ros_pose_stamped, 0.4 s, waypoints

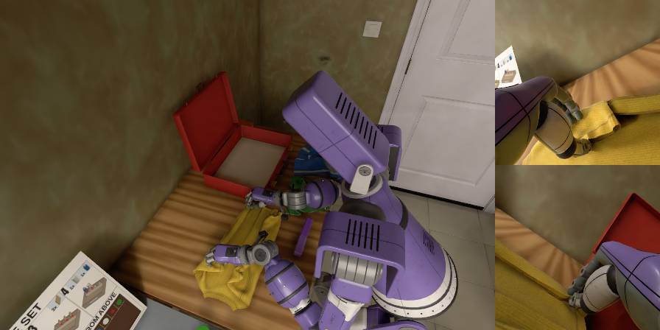R 471 -155 30, 56 -1 -83, 83 -3 56, 0, tips 13 37 124, 21 48 125, 4 50 125, -12 47 121. L 489 120 26, 41 -1 -91, -89 -23 -40, 32, tips 15 -23 125, 21 -70 126, 4 -71 125, -13 -71 121. Base. Camera 159 601 1009, 28 -68 -67, -94 -35 -3
right_pose: {position: {x: 0.4707, y: -0.1547, z: 0.0300}, orientation: {x: 0.687, y: 0.665, z: 0.205, w: 0.208}}
right_gripper: {position: 0.0000}
right_thumb: {thumb_x: 0.0130, thumb_y: 0.0375, thumb_z: 0.1243}
right_index: {index_x: 0.0214, index_y: 0.0483, index_z: 0.1250}
right_middle: {middle_x: 0.0041, middle_y: 0.0497, middle_z: 0.1253}
right_ring: {ring_x: -0.0125, ring_y: 0.0467, ring_z: 0.1214}
left_pose: {position: {x: 0.4888, y: 0.1199, z: 0.0260}, orientation: {x: -0.767, y: 0.606, z: -0.166, w: 0.127}}
left_gripper: {position: 0.0322}
left_thumb: {thumb_x: 0.0149, thumb_y: -0.0230, thumb_z: 0.1246}
left_index: {index_x: 0.0210, index_y: -0.0699, index_z: 0.1256}
left_middle: {middle_x: 0.0043, middle_y: -0.0706, middle_z: 0.1253}
left_ring: {ring_x: -0.0126, ring_y: -0.0707, ring_z: 0.1213}
base: {forward: 0.0000, left: 0.0000, turn_left: 0.000}

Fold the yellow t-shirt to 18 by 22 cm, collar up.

right_pose: {position: {x: 0.4708, y: -0.1547, z: 0.0300}, orientation: {x: 0.687, y: 0.665, z: 0.205, w: 0.208}}
right_thumb: {thumb_x: 0.0197, thumb_y: 0.0720, thumb_z: 0.1070}
right_index: {index_x: 0.0179, index_y: 0.0285, index_z: 0.1150}
right_middle: {middle_x: 0.0049, middle_y: 0.0391, middle_z: 0.1194}
right_ring: {ring_x: -0.0124, ring_y: 0.0464, ring_z: 0.1211}
left_pose: {position: {x: 0.4906, y: 0.1199, z: 0.0232}, orientation: {x: -0.767, y: 0.606, z: -0.166, w: 0.127}}
left_gripper: {position: 0.0142}
left_thumb: {thumb_x: 0.0149, thumb_y: -0.0325, thumb_z: 0.1246}
left_index: {index_x: 0.0210, index_y: -0.0593, index_z: 0.1256}
left_middle: {middle_x: 0.0043, middle_y: -0.0617, middle_z: 0.1253}
left_ring: {ring_x: -0.0126, ring_y: -0.0634, ring_z: 0.1213}
